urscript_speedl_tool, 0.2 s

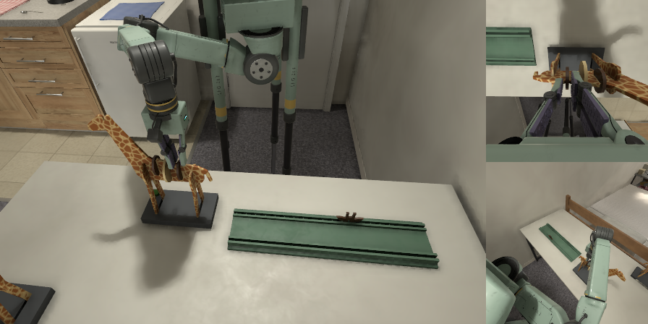R -183 492 537, 1 100 -1, -99 1 12, 14. Base. Camera 704, -3 69 72, 100 5 0

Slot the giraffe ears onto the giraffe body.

speedl(in_tool([0.002, -0.070, -0.060, 0.00, 0.08, -0.27]), a=5)
rq_move(225)
set_base([0.000, 0.000, 0.00])
